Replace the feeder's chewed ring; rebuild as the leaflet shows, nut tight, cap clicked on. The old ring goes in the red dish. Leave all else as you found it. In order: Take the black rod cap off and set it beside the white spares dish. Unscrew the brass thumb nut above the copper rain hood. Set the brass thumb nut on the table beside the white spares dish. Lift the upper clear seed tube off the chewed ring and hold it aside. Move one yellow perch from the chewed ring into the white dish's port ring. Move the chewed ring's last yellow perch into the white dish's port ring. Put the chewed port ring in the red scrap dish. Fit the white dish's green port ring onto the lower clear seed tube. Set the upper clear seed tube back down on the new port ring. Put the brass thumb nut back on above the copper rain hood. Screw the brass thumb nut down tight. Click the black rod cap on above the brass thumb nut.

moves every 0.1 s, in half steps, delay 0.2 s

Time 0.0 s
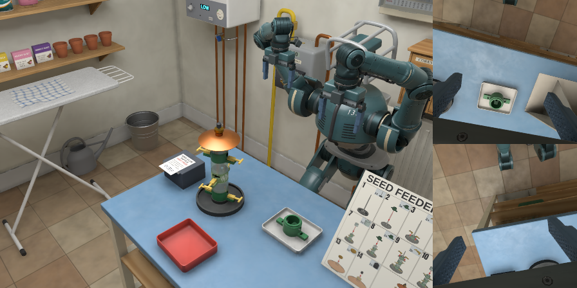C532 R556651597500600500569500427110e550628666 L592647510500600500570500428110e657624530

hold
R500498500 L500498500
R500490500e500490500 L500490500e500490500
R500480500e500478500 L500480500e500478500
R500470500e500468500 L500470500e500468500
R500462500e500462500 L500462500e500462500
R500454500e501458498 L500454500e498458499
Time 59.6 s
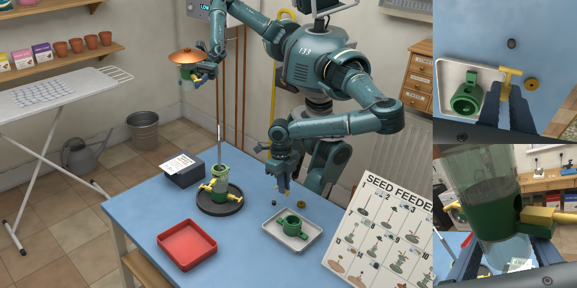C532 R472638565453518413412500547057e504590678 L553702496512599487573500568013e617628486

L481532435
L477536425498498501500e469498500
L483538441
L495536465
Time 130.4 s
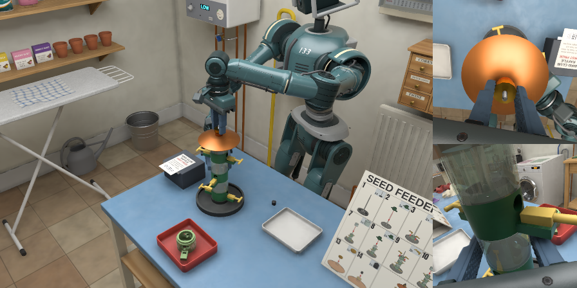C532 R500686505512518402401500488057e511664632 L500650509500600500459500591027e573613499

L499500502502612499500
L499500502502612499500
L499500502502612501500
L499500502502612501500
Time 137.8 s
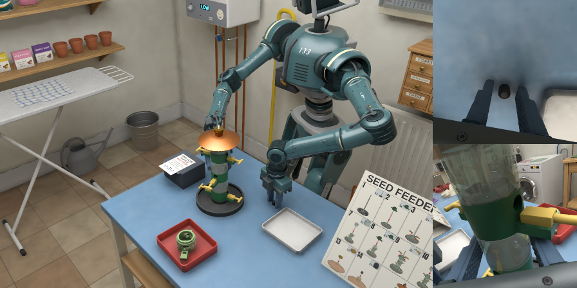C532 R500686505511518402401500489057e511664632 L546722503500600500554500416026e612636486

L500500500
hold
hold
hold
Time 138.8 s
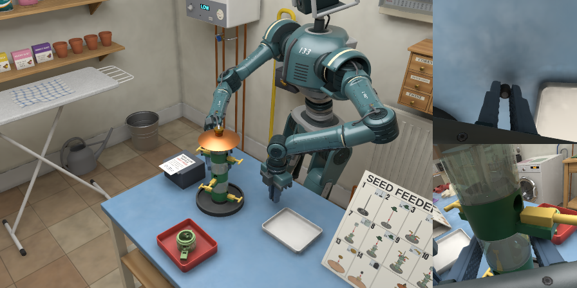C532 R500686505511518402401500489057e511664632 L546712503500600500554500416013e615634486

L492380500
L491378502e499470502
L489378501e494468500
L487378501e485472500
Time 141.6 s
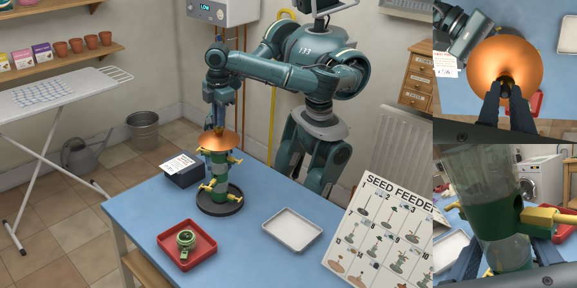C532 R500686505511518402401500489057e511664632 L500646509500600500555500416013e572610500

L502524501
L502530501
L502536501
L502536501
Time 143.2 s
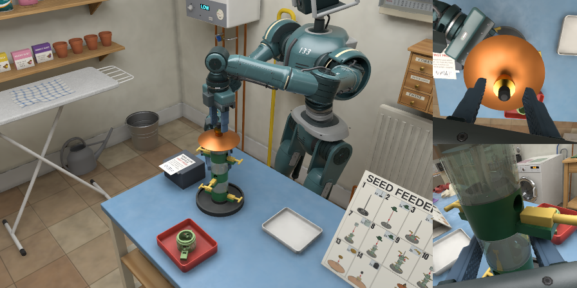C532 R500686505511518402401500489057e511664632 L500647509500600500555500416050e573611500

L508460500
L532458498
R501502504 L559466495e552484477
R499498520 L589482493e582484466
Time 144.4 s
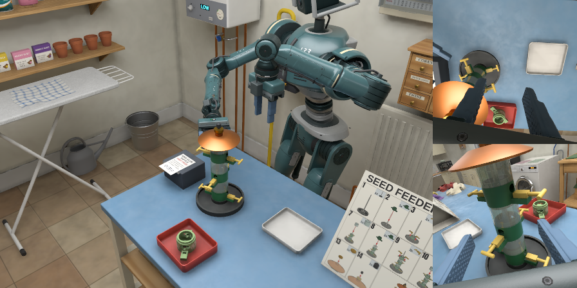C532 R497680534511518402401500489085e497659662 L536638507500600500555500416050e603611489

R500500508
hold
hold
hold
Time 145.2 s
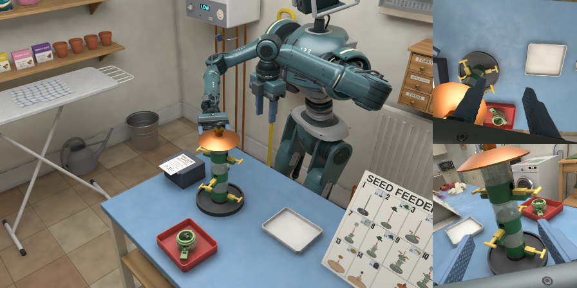C532 R497680537511518402401500489085e497658665 L536638507500600500555500416050e603611489

hold
hold
hold
hold
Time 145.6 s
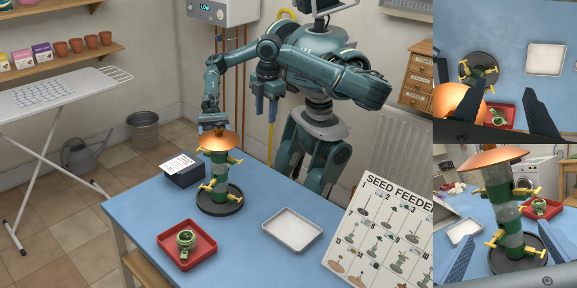C532 R497680537511518402401500489085e497658665 L536638507500600500555500416050e603611489

done
